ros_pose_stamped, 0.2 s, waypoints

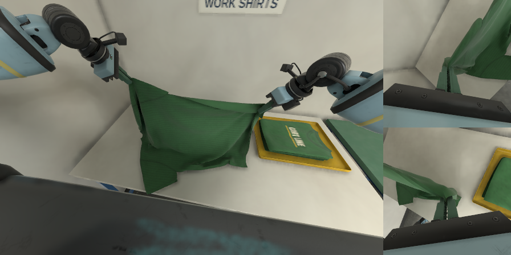R 533 -204 328, 30 35 -89, 55 -82 -14, 4. L 532 332 416, 52 -14 -85, -84 -29 -46, 3. Base. Head 9 46. Camera 93 12 642, 69 11 -72, 15 -99 0
right_pose: {position: {x: 0.5328, y: -0.2045, z: 0.3284}, orientation: {x: -0.934, y: -0.267, z: -0.197, w: 0.131}}
right_gripper: {position: 0.0041}
left_pose: {position: {x: 0.5321, y: 0.3317, z: 0.4157}, orientation: {x: -0.762, y: 0.584, z: -0.257, w: 0.108}}
left_gripper: {position: 0.0034}
base: {forward: 0.0000, left: 0.0000, turn_left: 0.000}
head: {pan: 0.152, tilt: 0.798}

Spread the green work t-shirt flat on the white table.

right_pose: {position: {x: 0.5325, y: -0.2047, z: 0.3287}, orientation: {x: -0.934, y: -0.267, z: -0.198, w: 0.130}}
right_gripper: {position: 0.0048}
left_pose: {position: {x: 0.5317, y: 0.3316, z: 0.4161}, orientation: {x: -0.762, y: 0.585, z: -0.257, w: 0.108}}
left_gripper: {position: 0.0044}
